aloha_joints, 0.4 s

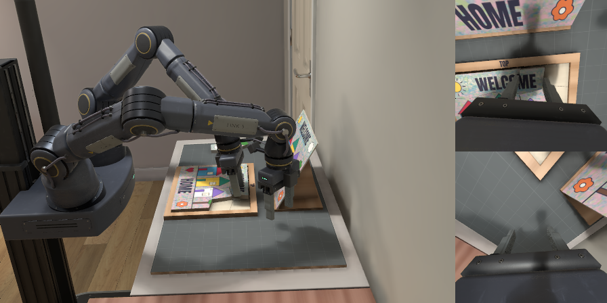R joints 19 56 31 57 -47 76 -124, 623 -280 83, 0 0 -100, 68 74 0, 67. L joints -39 61 -11 77 -16 46 33, 520 -83 45, 15 -2 -99, -18 -98 0, 50. Torso joints 506. Base. Camera 535 -1330 697, -3 92 -39, 100 1 -6
[-0.679, 1.070, -0.184, 1.352, -0.271, 0.795, 0.575, 0.45, 0.326, 0.983, 0.534, 1.000, -0.819, 1.331, -2.159, 0.61, 0.506, 0.000, 0.000, 0.000]

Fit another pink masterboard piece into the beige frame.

[-0.680, 1.072, -0.184, 1.351, -0.271, 0.796, 0.576, 0.59, 0.326, 0.983, 0.534, 1.000, -0.818, 1.331, -2.159, 0.61, 0.506, 0.000, 0.000, 0.000]
